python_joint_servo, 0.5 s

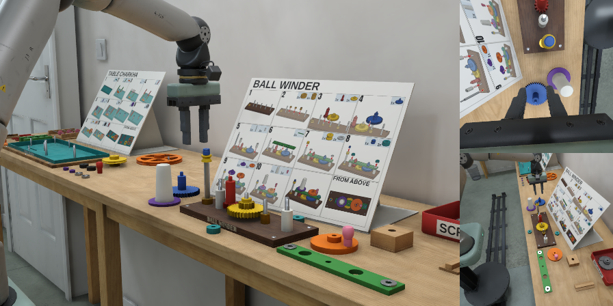R joints -32 32 -18 78 10 72 104, 584 207 142, 0 -1 -100, -100 -1 0, 34. Torso joints 391. Base. Camera -97 -842 328, 59 79 -17, 80 -60 -1
arm.servo_j([-0.566, 0.565, -0.309, 1.354, 0.167, 1.250, 1.807])
arm.gripper.move(0.034)
torso.move(0.391)
base.move(0.000, 0.000, 0.000)

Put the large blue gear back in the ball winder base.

arm.servo_j([-0.635, 0.706, -0.279, 1.272, 0.190, 1.188, 1.906])
